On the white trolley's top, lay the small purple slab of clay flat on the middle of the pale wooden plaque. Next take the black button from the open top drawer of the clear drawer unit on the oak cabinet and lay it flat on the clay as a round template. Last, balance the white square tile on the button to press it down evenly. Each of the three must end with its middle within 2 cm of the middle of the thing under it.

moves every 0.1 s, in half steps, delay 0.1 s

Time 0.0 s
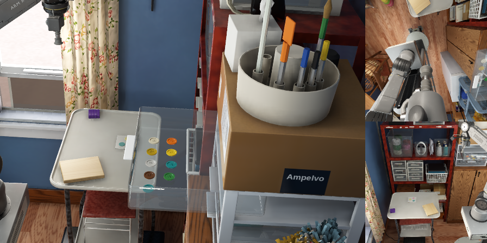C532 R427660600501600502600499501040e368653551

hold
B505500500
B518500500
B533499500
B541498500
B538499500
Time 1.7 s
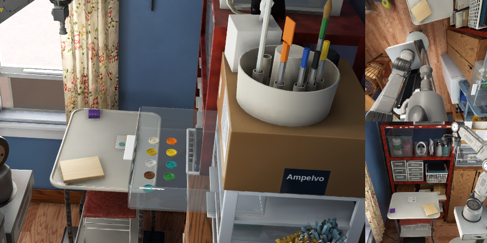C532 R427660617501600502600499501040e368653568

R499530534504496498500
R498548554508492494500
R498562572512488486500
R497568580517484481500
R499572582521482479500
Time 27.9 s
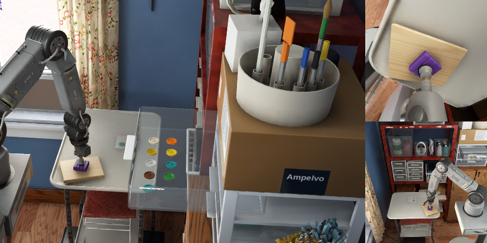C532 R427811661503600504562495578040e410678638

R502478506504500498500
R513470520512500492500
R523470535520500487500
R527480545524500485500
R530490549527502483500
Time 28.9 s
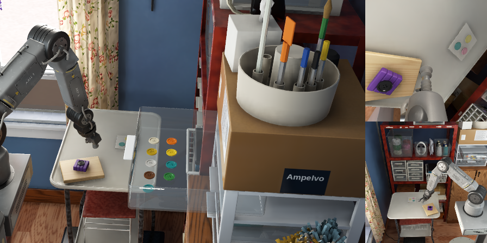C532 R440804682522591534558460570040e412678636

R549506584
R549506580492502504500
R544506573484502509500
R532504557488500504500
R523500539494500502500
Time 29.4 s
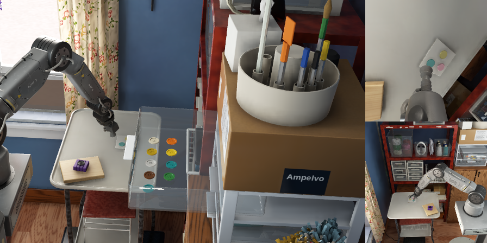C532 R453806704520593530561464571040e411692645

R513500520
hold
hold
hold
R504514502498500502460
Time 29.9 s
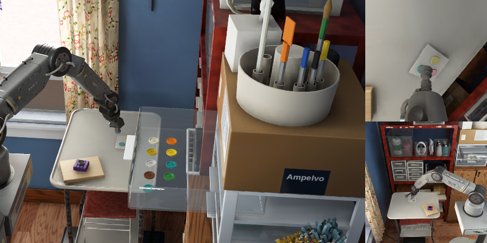C532 R456806709519594528561466572040e410697647

R508530506492500506500
R510544508486502510500e514560506
R512550508484502513500
R512542506490500508500
R508526506496500502500
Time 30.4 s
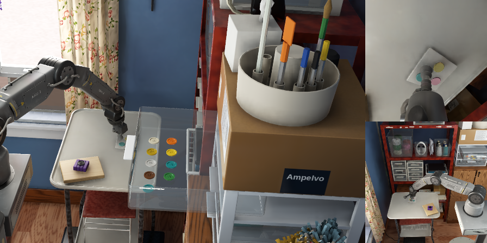C532 R459816711512598518564478574000e413709648

R504516508
R502512508500500500500
R502506504
hold
hold
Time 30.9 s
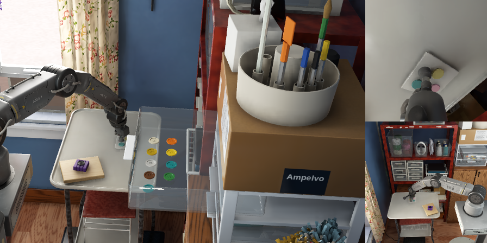C532 R460819712511598517564480574000e414717648

R500494500
R500484500
R500468500
R500458500
R496450496
R492446488
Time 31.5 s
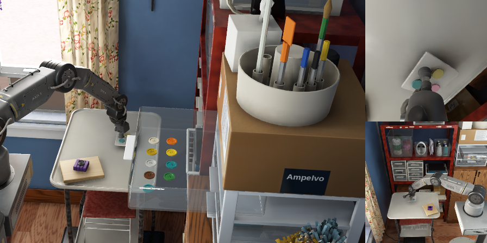C532 R460813712512598517564479574000e413711648

R481452477
R473462467
R463476455
R456486445498500500500
R454494441
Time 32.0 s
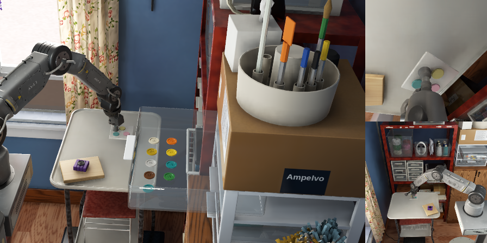C532 R454802705512598518564479574000e410693646

R454498441
R454500441
R454500441
R454500441
R452498441498500502500
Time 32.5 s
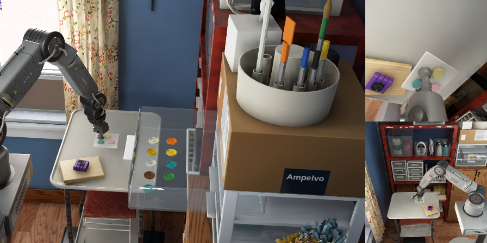C532 R441802688512598517564480574000e406680641

R452498441
R454500443
R456502445
R458502447
R465504455
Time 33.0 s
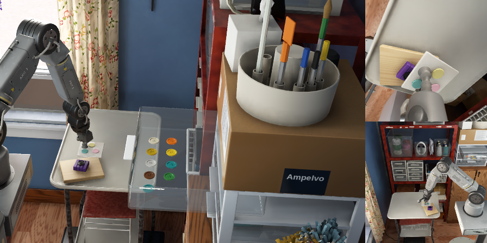C532 R428802673511598516564481574000e404672637

R473506465
R481510477
R490510486
R496508494
hold
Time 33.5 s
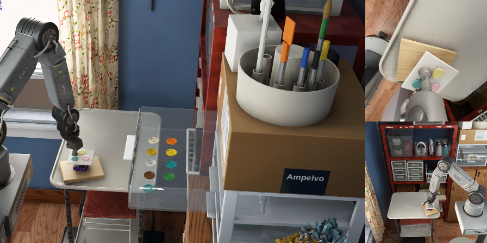C532 R421804664511598516564481575000e404671636

hold
hold
R500506500
R500514500
R502518500
R502520500
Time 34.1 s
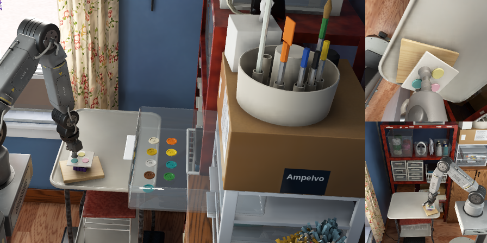C532 R421806664510598516564481575000e405673637

R500516500
R500510500500500500530
hold
R500502500
hold
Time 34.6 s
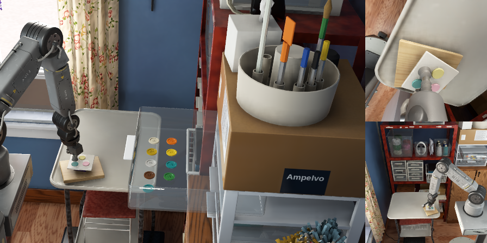C532 R421809664510598515564482575000e406676638

hold
hold
hold
hold
R500496500
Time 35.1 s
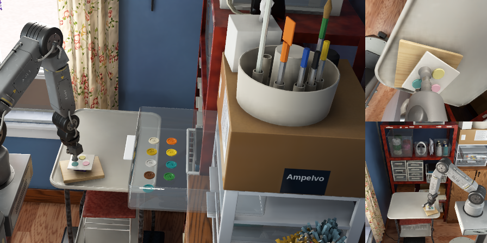C532 R421809664510598516564481574040e406676638

R500486500
R500470498504500498500
R496452494506500496500
R489436482512500494500
R481426469520498491500
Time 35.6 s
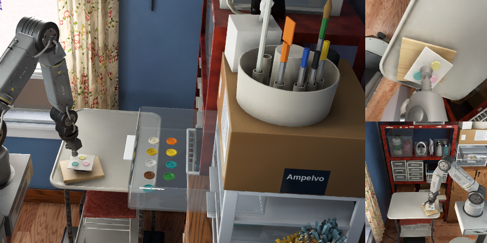C532 R421801663513597519564477574040e404670635

R477428459522498489500e486434436
R477436457520500489500
R479454467514500494500
R487470476
R494484488502500500500
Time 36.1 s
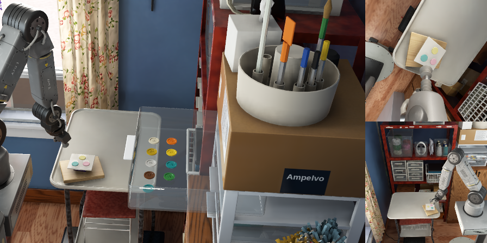C532 R415785653520592535561461569040e401654619

hold
hold
hold
hold
hold
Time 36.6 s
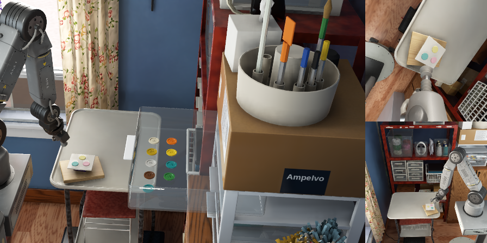C532 R415783652520591535561460569040e400652617

hold
hold
hold
hold
hold
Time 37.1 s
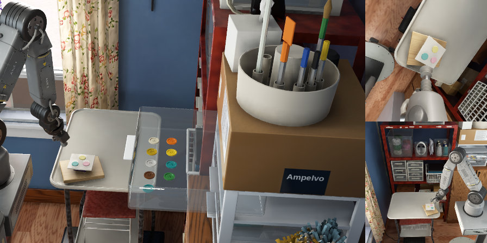C532 R415783652520592535561460569040e400653617

done
